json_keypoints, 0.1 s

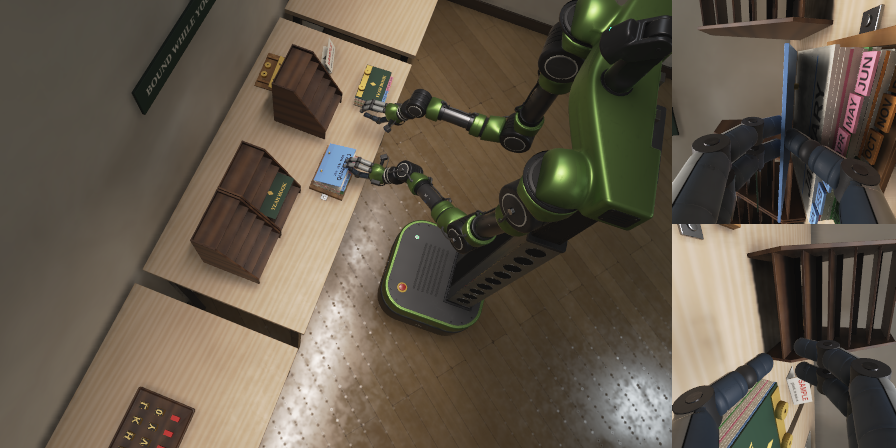R 554 -263 109, 90 -3 -42, 42 -1 91, 18, tips 0 -18 145, 12 17 147, -12 17 146. L 548 -38 85, 99 -2 -12, -12 6 -99, 0, tips 0 7 144, 12 -7 146, -12 -6 147. Base. Camera 434 808 1723, 5 -35 -94, -94 -32 7
{"right": {"points": [445.7, -259.3, 159.9, 546.2, -262.5, 91.7, 562.3, -263.0, 126.0], "thumb": [0.0, -18.1, 145.1], "index": [11.5, 17.2, 146.8], "middle": [-11.5, 16.7, 146.4]}, "left": {"points": [429.1, -35.0, 99.7, 547.0, -37.2, 74.9, 549.4, -38.4, 94.7], "thumb": [0.0, 7.4, 144.3], "index": [11.5, -7.0, 145.7], "middle": [-11.5, -5.7, 146.5]}, "base": [0.0, 0.0, 0.000]}

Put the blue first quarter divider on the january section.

{"right": {"points": [445.6, -259.1, 160.0, 546.1, -262.4, 91.8, 562.2, -262.8, 126.2], "thumb": [0.0, -18.0, 145.1], "index": [11.5, 17.8, 146.8], "middle": [-11.5, 16.8, 146.4]}, "left": {"points": [431.9, -34.8, 111.8, 546.3, -36.6, 74.2, 551.0, -37.4, 93.8], "thumb": [0.0, -12.3, 133.6], "index": [11.5, 9.8, 137.0], "middle": [-11.5, 13.1, 136.6]}, "base": [-0.1, -0.1, 0.000]}
